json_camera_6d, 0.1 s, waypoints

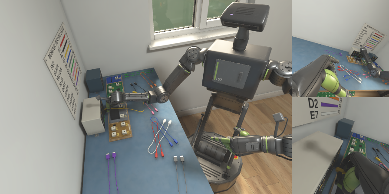R -269 92 1223, -30 78 55, -24 -62 75, 2, tips 19 35 107, 18 57 108, 7 46 62, -10 43 56, -22 42 50. L 322 152 725, -27 -12 95, 93 -30 23, 72, tips 15 12 123, 15 -106 124, 6 -43 75, -10 -40 66, -22 -39 60. Base. Camera 898, -9 -76 -65
{"right": {"position": [-0.269, 0.092, 1.223], "rotation": [-0.924, -0.098, -0.369, -0.235, -0.616, 0.752], "gripper": 0.002, "thumb": [0.019, 0.035, 0.107], "index": [0.018, 0.057, 0.108], "middle": [0.007, 0.046, 0.062], "ring": [-0.010, 0.043, 0.056], "little": [-0.022, 0.042, 0.050]}, "left": {"position": [0.322, 0.152, 0.725], "rotation": [-0.255, -0.948, -0.192, 0.927, -0.296, 0.230], "gripper": 0.072, "thumb": [0.015, 0.012, 0.123], "index": [0.015, -0.106, 0.124], "middle": [0.006, -0.043, 0.075], "ring": [-0.010, -0.040, 0.066], "little": [-0.022, -0.039, 0.060]}, "base": [0.000, 0.000, 0.000]}

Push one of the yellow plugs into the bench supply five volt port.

{"right": {"position": [-0.271, 0.092, 1.224], "rotation": [-0.923, -0.102, -0.370, -0.233, -0.616, 0.752], "gripper": 0.000, "thumb": [0.020, 0.043, 0.102], "index": [0.020, 0.048, 0.104], "middle": [0.007, 0.046, 0.062], "ring": [-0.011, 0.043, 0.056], "little": [-0.021, 0.042, 0.050]}, "left": {"position": [0.322, 0.151, 0.725], "rotation": [-0.254, -0.948, -0.192, 0.927, -0.295, 0.230], "gripper": 0.072, "thumb": [0.015, 0.012, 0.123], "index": [0.016, -0.106, 0.124], "middle": [0.006, -0.043, 0.075], "ring": [-0.010, -0.040, 0.067], "little": [-0.021, -0.040, 0.060]}, "base": [0.000, 0.000, 0.001]}
